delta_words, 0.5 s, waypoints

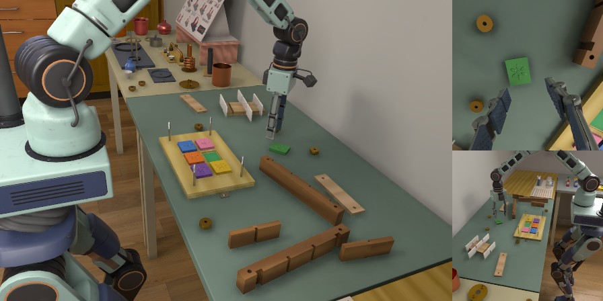R 173 488 957, -1 100 -1, -39 -2 -92, 61. Base. Camera 564, 3 51 86, 100 -6 0

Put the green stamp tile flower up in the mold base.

R right 25 down 19 away 3 cw 6 tipright 1 B500500500
